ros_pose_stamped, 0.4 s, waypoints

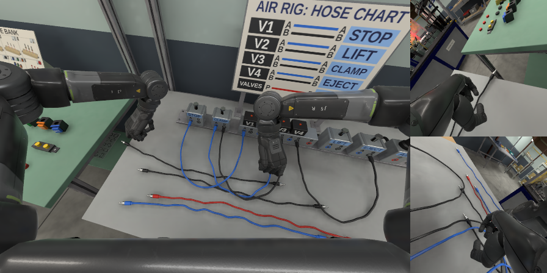R 302 -215 930, 6 2 -100, -95 -31 -6, 9, tips 18 30 106, 18 65 108, 6 43 74, -10 40 66, -22 40 60. L 431 240 928, 3 -6 -100, 59 -81 6, 9, tips 18 -30 106, 18 -65 108, 6 -43 74, -10 -40 66, -21 -39 59. Base. Head 0 54. Camera 71 0 1428, 58 0 -82, 0 -100 0
right_pose: {position: {x: 0.3018, y: -0.2149, z: 0.9296}, orientation: {x: -0.808, y: 0.588, z: -0.017, w: 0.025}}
right_gripper: {position: 0.0094}
right_thumb: {thumb_x: 0.0176, thumb_y: 0.0296, thumb_z: 0.1064}
right_index: {index_x: 0.0176, index_y: 0.0648, index_z: 0.1077}
right_middle: {middle_x: 0.0061, middle_y: 0.0434, middle_z: 0.0737}
right_ring: {ring_x: -0.0098, ring_y: 0.0400, ring_z: 0.0657}
right_little: {little_x: -0.0217, little_y: 0.0395, little_z: 0.0597}
left_pose: {position: {x: 0.4309, y: 0.2404, z: 0.9281}, orientation: {x: 0.951, y: 0.309, z: 0.003, w: 0.030}}
left_gripper: {position: 0.0094}
left_thumb: {thumb_x: 0.0177, thumb_y: -0.0296, thumb_z: 0.1063}
left_index: {index_x: 0.0177, index_y: -0.0646, index_z: 0.1080}
left_middle: {middle_x: 0.0061, middle_y: -0.0435, middle_z: 0.0739}
left_ring: {ring_x: -0.0098, ring_y: -0.0402, ring_z: 0.0662}
left_little: {little_x: -0.0210, little_y: -0.0391, little_z: 0.0594}
base: {forward: 0.0000, left: 0.0000, turn_left: 0.000}
head: {pan: -0.001, tilt: 0.944}

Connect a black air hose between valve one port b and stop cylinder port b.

right_pose: {position: {x: 0.2575, y: -0.2458, z: 0.9197}, orientation: {x: -0.676, y: 0.737, z: -0.002, w: 0.002}}
right_gripper: {position: 0.0097}
right_index: {index_x: 0.0177, index_y: 0.0652, index_z: 0.1075}
right_middle: {middle_x: 0.0060, middle_y: 0.0435, middle_z: 0.0740}
right_ring: {ring_x: -0.0099, ring_y: 0.0399, ring_z: 0.0657}
right_little: {little_x: -0.0215, little_y: 0.0395, little_z: 0.0598}
left_pose: {position: {x: 0.4189, y: 0.3161, z: 0.9182}, orientation: {x: 0.884, y: 0.468, z: -0.004, w: -0.002}}
left_gripper: {position: 0.0099}
left_thumb: {thumb_x: 0.0177, thumb_y: -0.0295, thumb_z: 0.1063}
left_index: {index_x: 0.0178, index_y: -0.0646, index_z: 0.1078}
left_middle: {middle_x: 0.0061, middle_y: -0.0436, middle_z: 0.0740}
left_ring: {ring_x: -0.0099, ring_y: -0.0403, ring_z: 0.0656}
left_little: {little_x: -0.0216, little_y: -0.0389, little_z: 0.0596}
base: {forward: -0.0002, left: 0.0001, turn_left: 0.000}
head: {pan: -0.003, tilt: 0.943}
